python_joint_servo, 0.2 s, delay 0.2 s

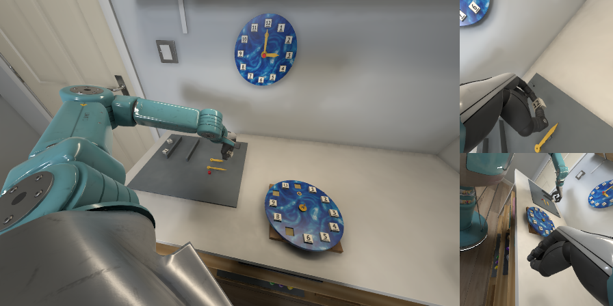R joints 88 58 -73 91 116 -78 -60, 502 -261 143, 0 0 -100, 0 100 0, 0, tips 11 43 121, 22 48 125, 3 51 126. L joints 118 83 -121 124 47 -66 78, 472 407 84, -1 0 -100, -91 -42 0, 9, tips 18 -30 107, 18 -62 108, 6 -45 63. Torso joints 240. Base. Head 47 41. Camera 154 62 502, 52 55 -66, 73 -68 0
right.servo_j([1.544, 1.019, -1.268, 1.582, 2.019, -1.360, -1.055])
right.gripper.move(0.000)
right.move_thumb(0.011, 0.043, 0.121)
right.move_index(0.022, 0.048, 0.125)
right.move_middle(0.003, 0.051, 0.126)
left.servo_j([2.059, 1.442, -2.106, 2.172, 0.823, -1.159, 1.365])
left.gripper.move(0.009)
left.move_thumb(0.018, -0.030, 0.107)
left.move_index(0.018, -0.062, 0.108)
left.move_middle(0.006, -0.045, 0.063)
torso.move(0.240)
base.move(0.000, 0.000, 0.000)
head.move(0.819, 0.715)

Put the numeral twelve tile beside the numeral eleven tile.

right.servo_j([1.541, 1.018, -1.269, 1.578, 2.019, -1.358, -1.058])
right.move_thumb(0.010, 0.042, 0.121)
right.move_index(0.022, 0.047, 0.125)
right.move_middle(0.003, 0.050, 0.126)
left.servo_j([1.989, 0.951, -2.065, 2.082, 0.878, -1.342, 1.815])
left.gripper.move(0.000)
left.move_thumb(0.018, -0.036, 0.103)
left.move_index(0.019, -0.054, 0.104)
left.move_middle(0.006, -0.044, 0.063)
torso.move(0.241)
